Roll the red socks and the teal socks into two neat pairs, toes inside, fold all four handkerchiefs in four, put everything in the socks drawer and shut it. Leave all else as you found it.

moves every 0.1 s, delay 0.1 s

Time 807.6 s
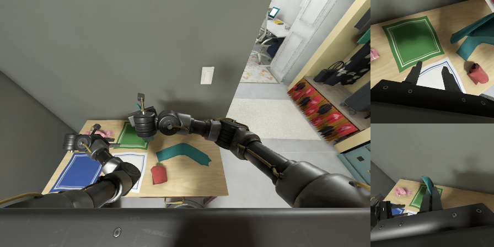C552 R444611358462549578590500544003e541600316 L393669345538581544579496439050e437634285 E500552

hold
hold
hold
hold
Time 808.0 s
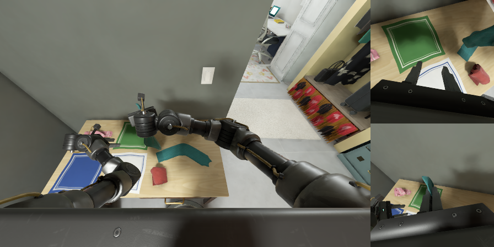C552 R445612357462550578590500544003e542599314 L394670343538582543579495439050e438634282 E500552

hold
hold
L500503502
R500499500e499505499 L500504500e500505500
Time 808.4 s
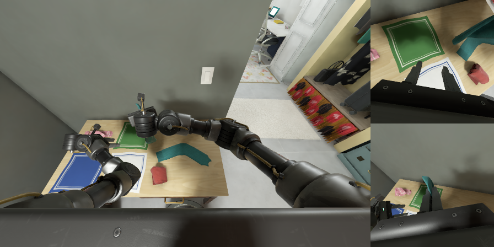C552 R445612357462550578590500544003e541599314 L394670344538582543579495439050e438634283 E500552

Re497510498 L501506499e500509500
Re496514498 L500510499e499512500
Re495515498 L500514500e500514500
R500500501e494518497 L500517500e500517500
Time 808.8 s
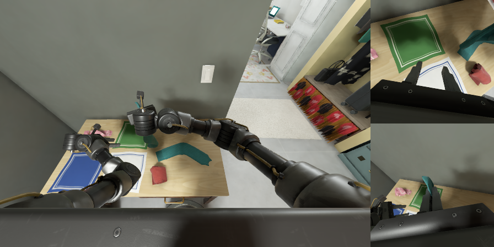C552 R445608357462550578590500544003e540601314 L393670344538582543579495439050e437634283 E500552

Re493521496 L500518500e500519500
Re491522496 L500519500e499520500
Re490522496 L500520500e499521500
Re490521496 L500521500e500521500
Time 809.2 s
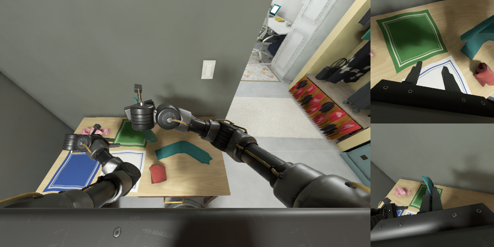C552 R445600357462550578590500544003e536602312 L394670344538582543579495439050e437635283 E500552

Re489521496 L500522500e501521500
Re489520496 L500521500e500521500
Re489519497 L500520500e500521500
Re489517497 L500518499e500520500
